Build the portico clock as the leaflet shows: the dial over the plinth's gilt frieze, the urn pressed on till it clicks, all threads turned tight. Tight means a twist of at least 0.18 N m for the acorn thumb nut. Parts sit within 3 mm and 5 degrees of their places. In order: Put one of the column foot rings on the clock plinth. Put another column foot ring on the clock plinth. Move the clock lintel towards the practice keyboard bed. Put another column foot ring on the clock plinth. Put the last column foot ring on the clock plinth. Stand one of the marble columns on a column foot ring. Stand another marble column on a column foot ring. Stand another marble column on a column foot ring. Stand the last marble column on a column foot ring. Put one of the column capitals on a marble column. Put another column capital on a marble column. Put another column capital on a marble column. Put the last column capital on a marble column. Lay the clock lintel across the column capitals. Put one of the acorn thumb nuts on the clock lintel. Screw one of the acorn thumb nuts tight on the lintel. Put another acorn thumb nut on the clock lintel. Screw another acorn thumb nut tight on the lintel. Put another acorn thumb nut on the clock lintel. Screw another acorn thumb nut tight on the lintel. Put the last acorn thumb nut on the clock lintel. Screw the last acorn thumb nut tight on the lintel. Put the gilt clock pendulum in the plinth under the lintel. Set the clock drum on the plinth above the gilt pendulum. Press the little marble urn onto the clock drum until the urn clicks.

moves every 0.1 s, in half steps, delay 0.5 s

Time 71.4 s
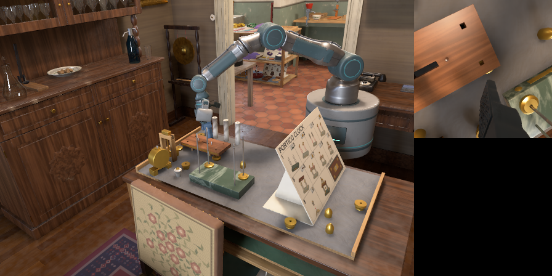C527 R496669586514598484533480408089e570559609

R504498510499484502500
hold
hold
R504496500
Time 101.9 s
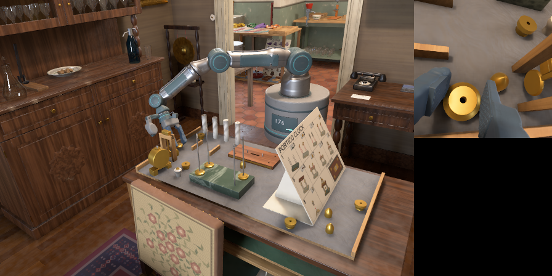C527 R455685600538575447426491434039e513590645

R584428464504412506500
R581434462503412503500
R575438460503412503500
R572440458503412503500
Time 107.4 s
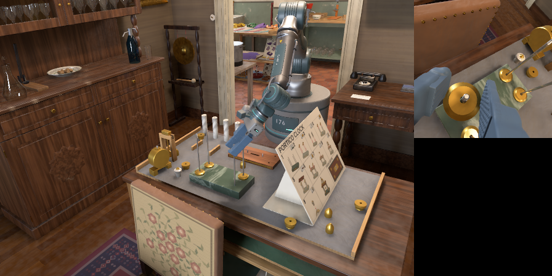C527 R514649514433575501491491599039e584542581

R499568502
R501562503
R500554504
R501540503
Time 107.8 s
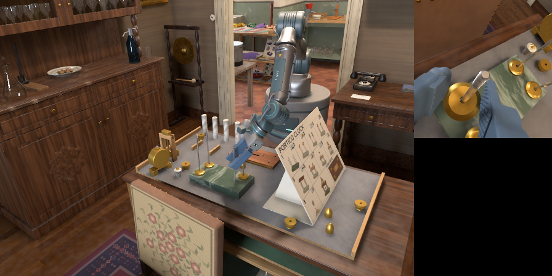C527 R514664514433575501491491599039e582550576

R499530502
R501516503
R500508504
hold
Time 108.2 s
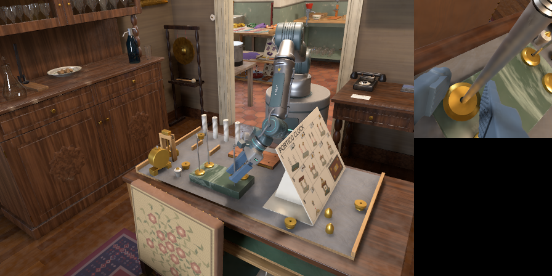C527 R513678514433575501491491599039e580559571

hold
R499498502500502500511
hold
hold
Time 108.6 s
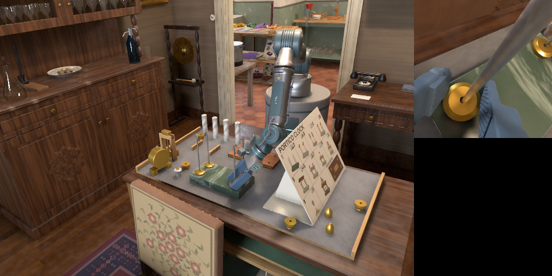C527 R513684514433575501491491599039e579563570

hold
hold
hold
hold
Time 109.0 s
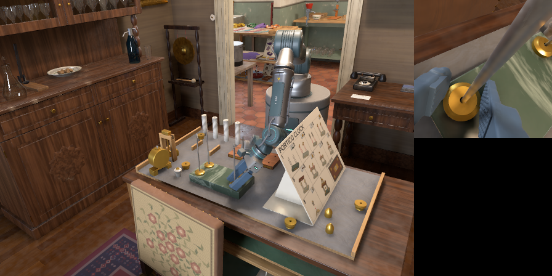C527 R513684514433574501492491599039e579563570

hold
R500494504
R500488504
R500470506
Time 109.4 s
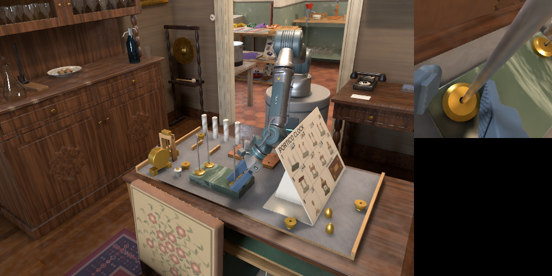C527 R513684514433575501492491599050e579563570

R500450506500502500500
R499424508498508499500
R497406507496512498500
R494388508493520495500
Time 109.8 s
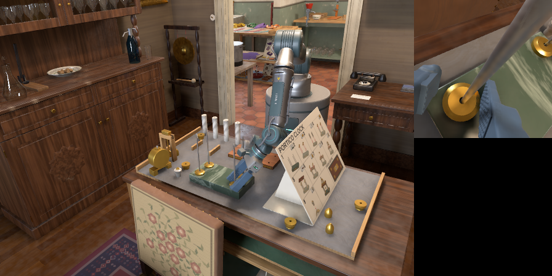C527 R513684514433575501492491599050e579562570

R489378511490526494500
R483374515487534490500
R479378524482540486500
R480396544481540479500
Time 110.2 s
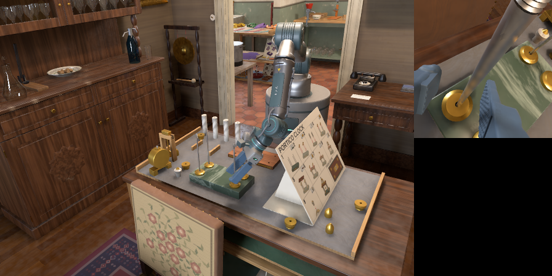C527 R513670515434575503496492600050e581553574

R485416563478536474500
R494450586483528469500
R505480604486518466488
R515514615491508464500
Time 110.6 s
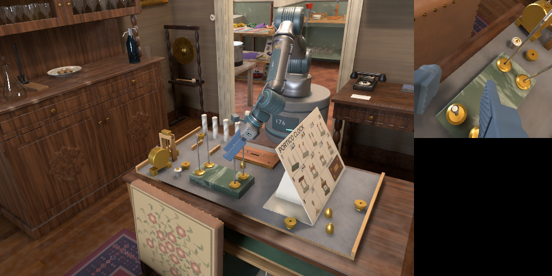C527 R510646517441580510518501598050e581541583

R523532618496502464500
R528542620498500464500
R531542619497502466500
R534540622496504468500
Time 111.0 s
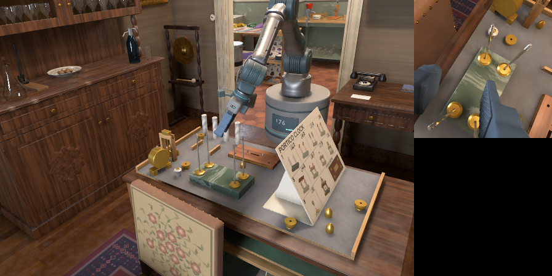C527 R509634533461592509539507592050e578528598

R535538623493508469500
R535534623491510470500
R534530620490512472500
R534530620488512476500
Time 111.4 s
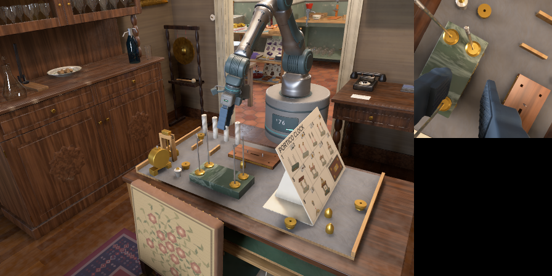C527 R514642557485599506541501591038e574521611

R537530619488512478500
R537532615487510479500
R535534608488508482500
R531534593491506485500
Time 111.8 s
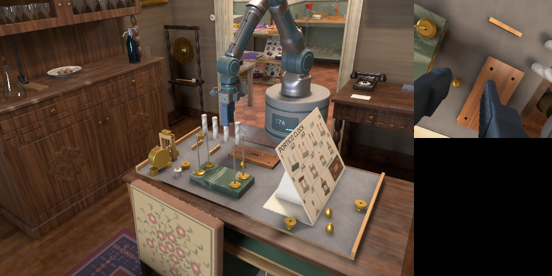C527 R521650583506600500547498588038e570517623

R528530574493506491500
R520522550496504494500
R514512530
R505504513500500500500
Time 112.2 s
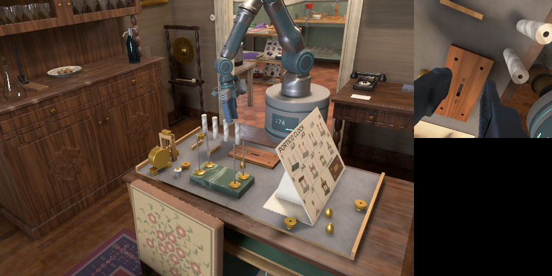C527 R528657606520597488553499585038e564516636

hold
R504498502
hold
hold
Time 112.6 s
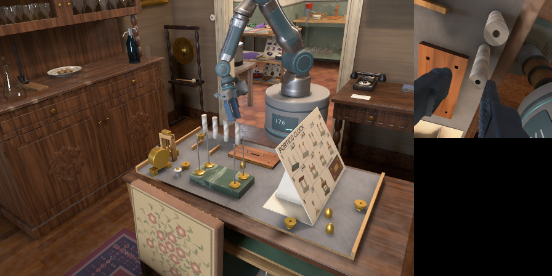C527 R532662617524596483556500583038e560517641

hold
R504498500
R505498498
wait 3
R504502500
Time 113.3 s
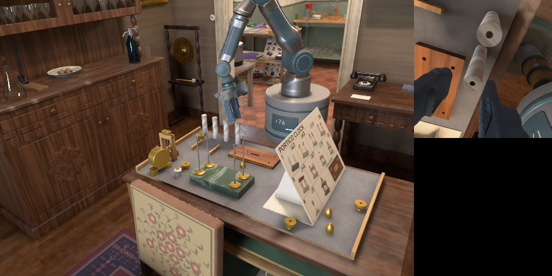C527 R532662618524596484556500583038e560517642

R507508499
R510518496
R511526494
R511532494
R510532496500500500500
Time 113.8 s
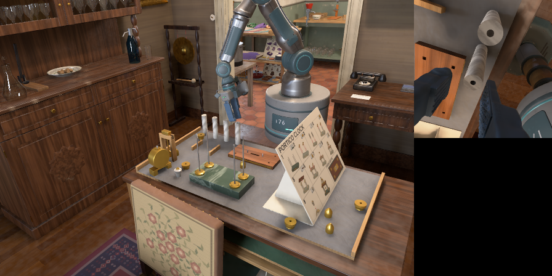C527 R532662618524596484556500583038e560517641

R510528496
R508522497
R503514497
R501508498
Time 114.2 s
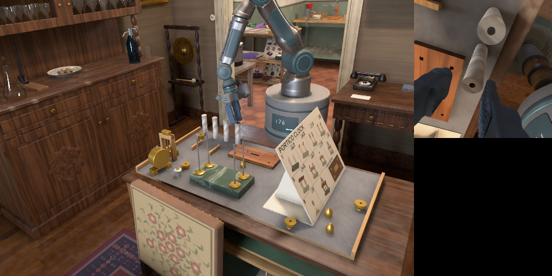C527 R534667617524596484556500583038e556520639

R501504498
hold
R503500499
R503498499500500500461
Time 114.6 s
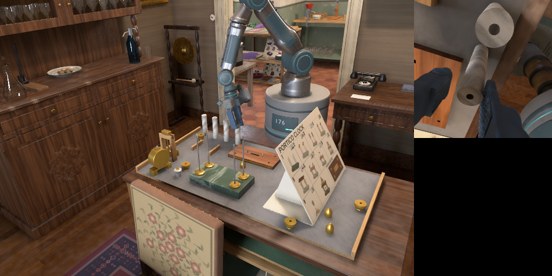C527 R535673616525596484556500583038e553523637

hold
hold
R502498501
hold
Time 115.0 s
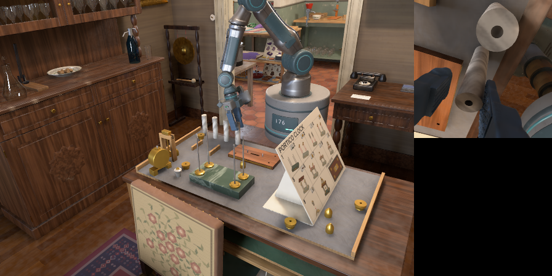C527 R535674615525596484556500583038e552524637

hold
R502494501
R502488501
R502474501
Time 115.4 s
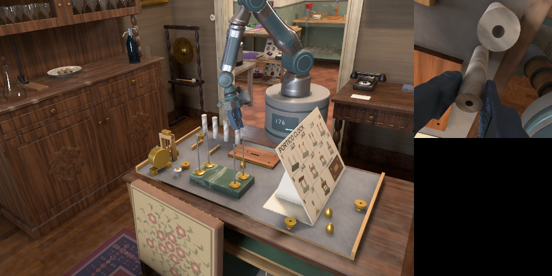C527 R535674615525595484556500583026e552524637

R503460499
R500442494
R495426487498500499500
R483414473499500497500
R471410460
R460412444499502497500
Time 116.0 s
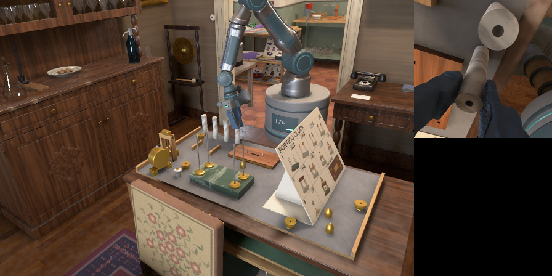C527 R534671615525595484556499583026e555521638

R455414431497502497500
R449420425
R447424419498502499500
R444428416498504499500
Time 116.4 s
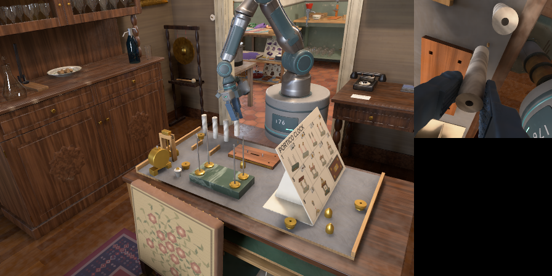C527 R532656611525595484556499583026e565515640

R445432414497504501500
R443436413498504504500
R442438411498506504500
R442442411498506504500
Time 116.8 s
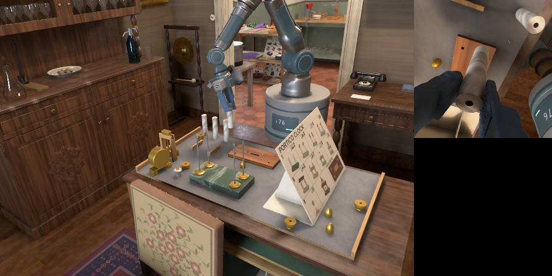C527 R522639597527595483557498582026e568514636

R443446409498506506500
R444454410
R451464410497504503500
R461478421497504501500
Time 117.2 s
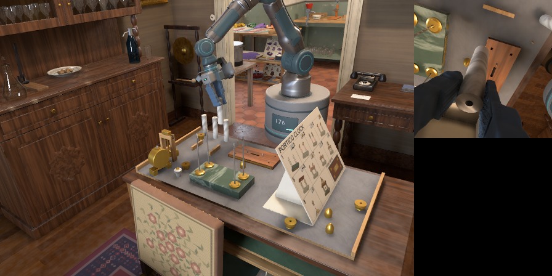C527 R509626579526595483559499581026e564518630

R472488436498504499500
R484494456
R494498474498502499500
R500498489
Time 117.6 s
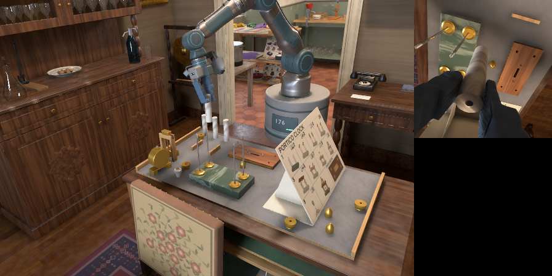C527 R497616561523596482561500579026e557526620

hold
hold
hold
R506498500
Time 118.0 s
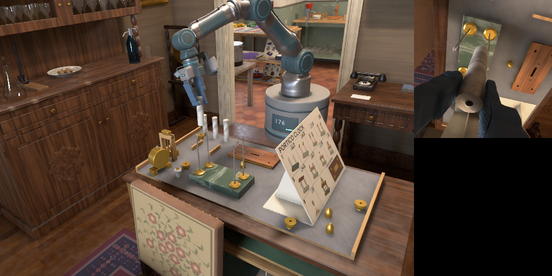C527 R491614548524595481563500578026e552534614

R512500503
R520500508
R525500513
R527504513502500501500
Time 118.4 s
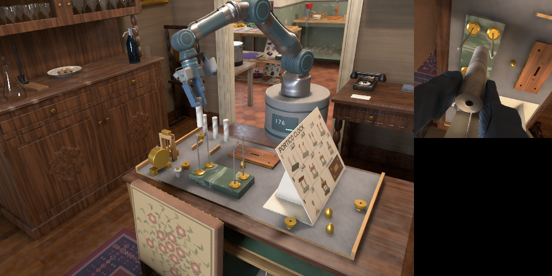C527 R491614547524595480564500577026e552534614

R524510510
R517516505
R510522502
R506532502
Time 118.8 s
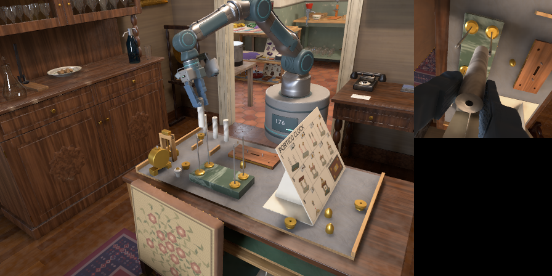C527 R494615549524595480564500577026e554531615

R504542502
R504554502
R502560501499500502500
R504566502
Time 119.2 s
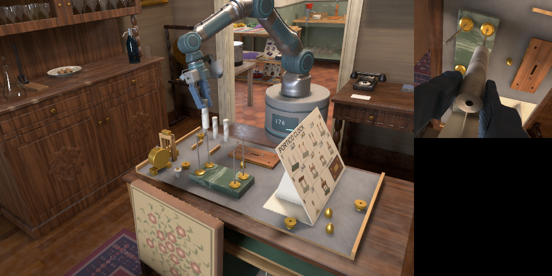C527 R497619550523595481564500577026e556530616

R504566502
R504566502
R502566501
R502566501
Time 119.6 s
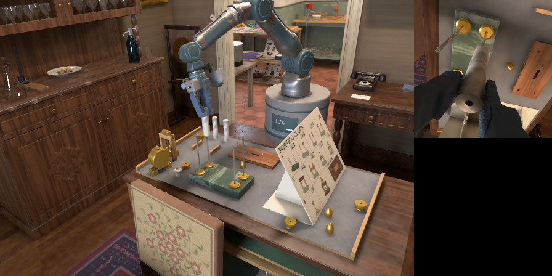C527 R497630550523595481564500577026e553533614

R504564502
R504558502
R504550502
R502540501
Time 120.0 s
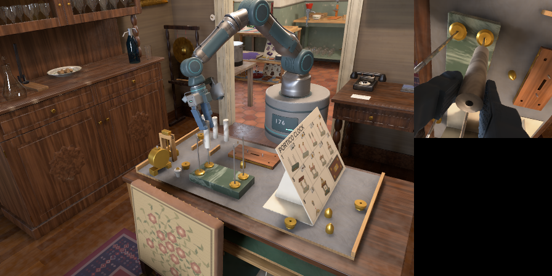C527 R497645550523595481564500577026e550538611

R502528501
R504514502
R504504502
hold
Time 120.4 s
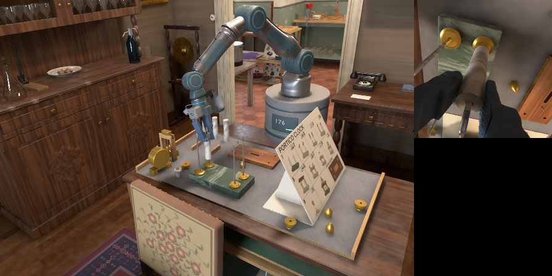C527 R497658550523595481564500577026e546543609

hold
R502500501500500500510
R504500502500500500507
hold
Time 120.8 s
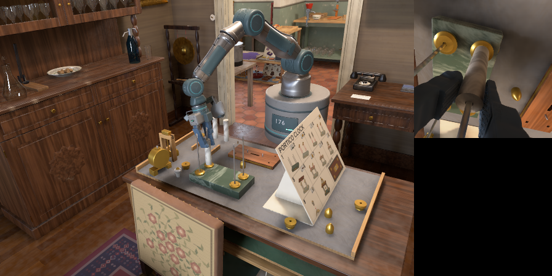C527 R497662550523595481564500577026e545545608

R503496499
hold
hold
hold
R504492502
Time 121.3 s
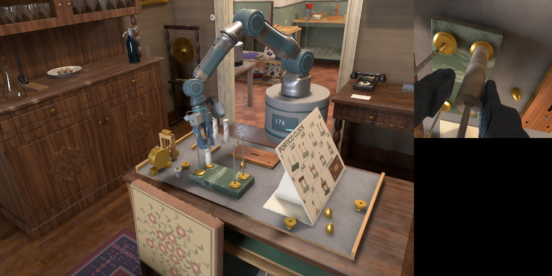C527 R497663550523595481564500577033e545546608

R506486502
R506472502
R505460504
R505446504
R505436504
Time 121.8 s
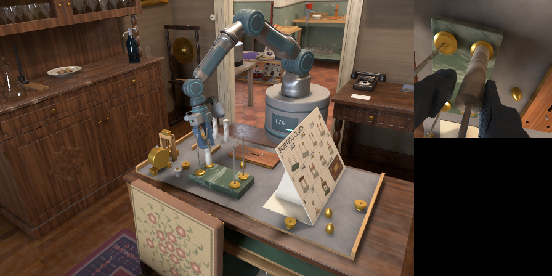C527 R497662550523595481564500577033e545545608

R506430502
R505428504
R509432510
R510440522
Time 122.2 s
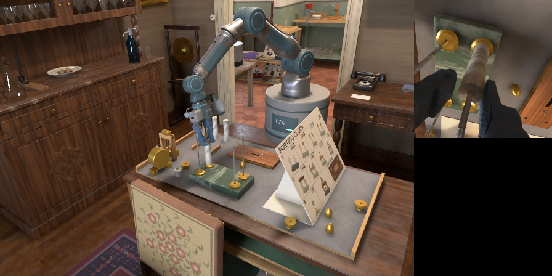C527 R497657550523595481564500577033e547541610

R515458543
R519480564501498498500
R524504588500498496500
R528524605500498496506
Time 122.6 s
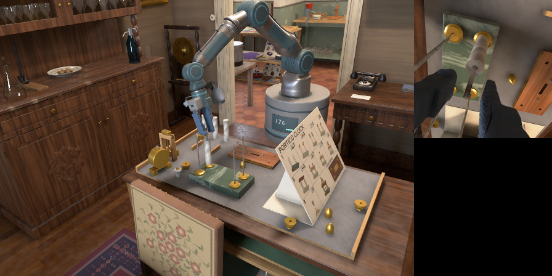C527 R498643551523595481564500577033e552535613

R530536614
R532540615503500499500
R532540615503500499500
R532540615
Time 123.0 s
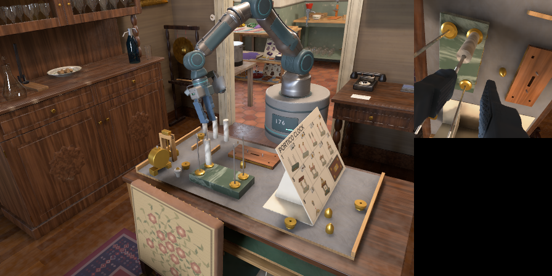C527 R500636561524595481563500578033e555528620

R534542616
R534542616
R534542612504500502500
R532542606503500503500
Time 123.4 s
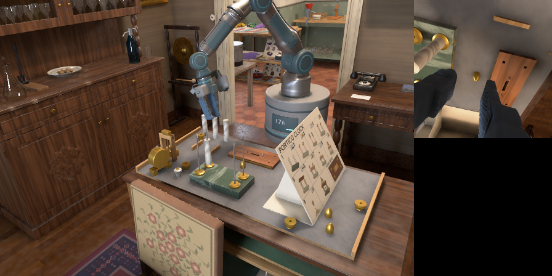C527 R506644584526595480563499578033e556523631

R530538590503500503500
R524530573503500503500
R517520548
R510514528501500503500
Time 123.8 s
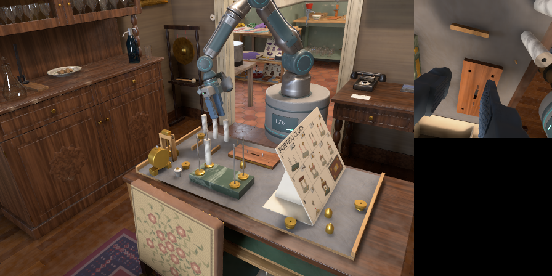C527 R512653608526595480563499578039e556520641

R506506511
hold
hold
hold
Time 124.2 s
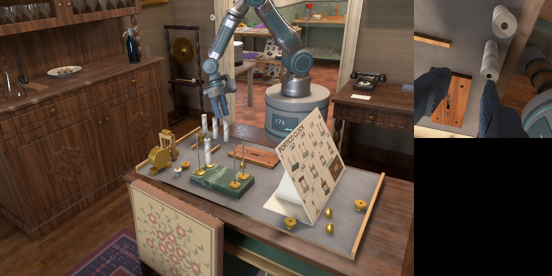C527 R518661625524595481563500577039e554520647

R504502500
R505508498
R508518497
R509526495
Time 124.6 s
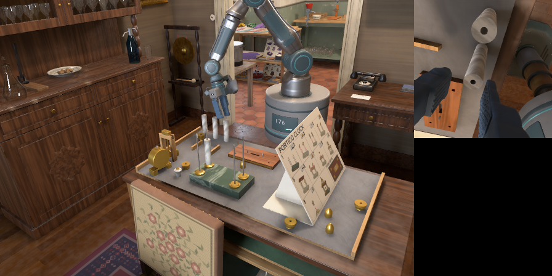C527 R518662628523595481563500577039e554520648

R511532494
R511532494
R509528495
R508522497
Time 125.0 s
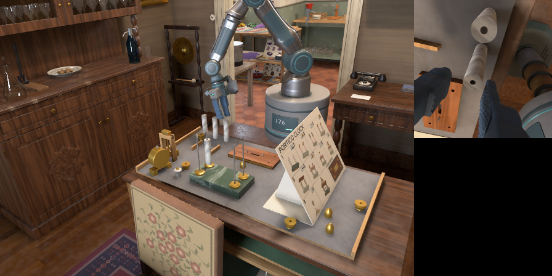C527 R519664627523595481563500577039e553521647

R503516497
R503510499
R501504498
hold
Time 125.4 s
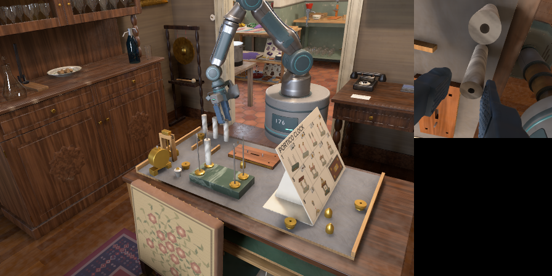C527 R520670626523595481563500577039e548525646

hold
R502498501500500500461
hold
hold
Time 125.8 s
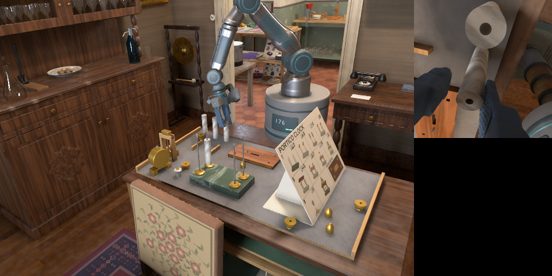C527 R520674625523595481563500577039e546527645

hold
hold
hold
R503492499
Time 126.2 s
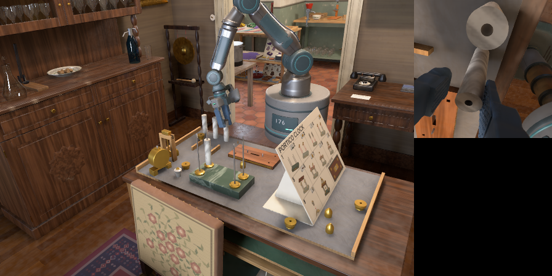C527 R520674625523595481563500577028e546527645

R503486499
R503474499
R503460499
R500442494500500500500
R495430485
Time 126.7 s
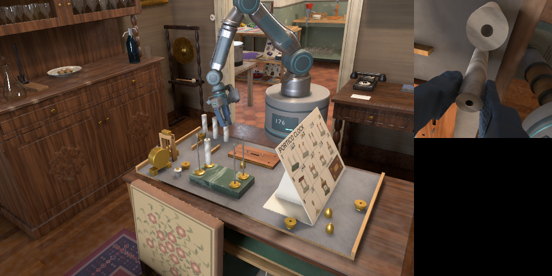C527 R520674625523595481563500577026e546527645

R486420466499498497500
R480416448500498496500
R473418430500498494500
R467422417
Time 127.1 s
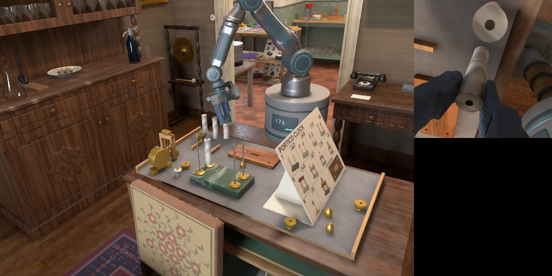C527 R520667625523595481563500577026e552522646

R462428408497498497500
R462430404497500497500
R462434404
R463436402498500499500
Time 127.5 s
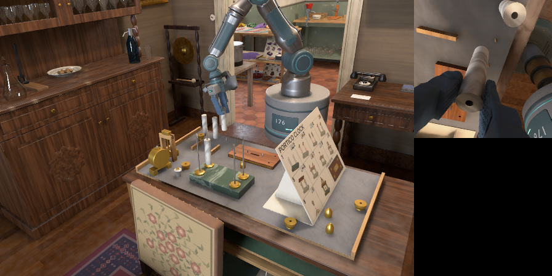C527 R516650615526595482563497578026e559518643

R463436402499500502500
R461438401498500504500
R459440401498500506500
R459442401
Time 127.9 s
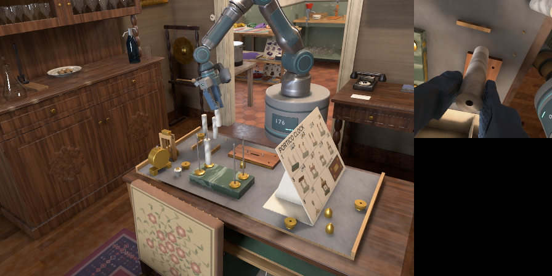C527 R507636596529594483562496578026e560519636

R462448398500502504500
R467456397500502504500
R472468395498502504500
R475478399497502503500
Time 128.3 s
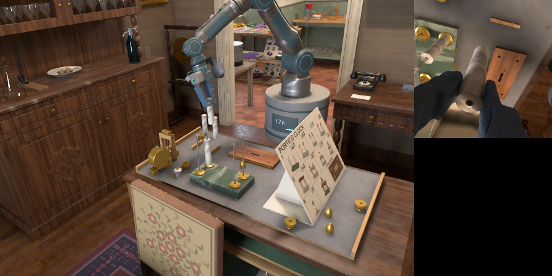C527 R499624575527595483562496579026e557523627

R480488412497502503500
R486494429
R492496451
R497498471497502501500
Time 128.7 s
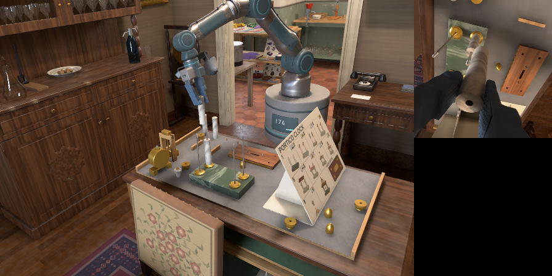C527 R491615554525595484563497578026e552533616

R501498487
R503496497497500501500
R504496502
hold
